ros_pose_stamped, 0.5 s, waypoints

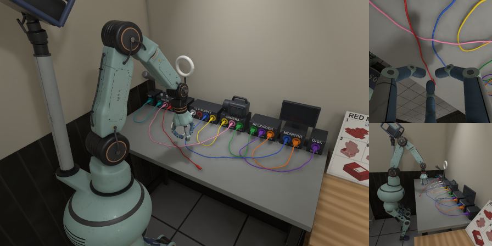R 334 -103 95, 1 -12 -99, 33 -94 12, 21, tips 0 -19 133, 16 9 133, -16 9 133. Base. Camera -443 -614 786, 70 46 -54, 53 -85 -4
pose: {position: {x: 0.3343, y: -0.1025, z: 0.0947}, orientation: {x: 0.984, y: 0.165, z: -0.007, w: 0.062}}
gripper: {position: 0.0212}
thumb: {thumb_x: 0.0000, thumb_y: -0.0186, thumb_z: 0.1326}
index: {index_x: 0.0162, index_y: 0.0093, index_z: 0.1325}
middle: {middle_x: -0.0160, middle_y: 0.0092, middle_z: 0.1328}
base: {forward: 0.0000, left: 0.0000, turn_left: 0.000}

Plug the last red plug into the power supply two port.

pose: {position: {x: 0.2699, y: -0.1905, z: 0.0694}, orientation: {x: 0.996, y: 0.031, z: -0.031, w: 0.075}}
index: {index_x: 0.0167, index_y: 0.0097, index_z: 0.1326}
middle: {middle_x: -0.0159, middle_y: 0.0087, middle_z: 0.1329}
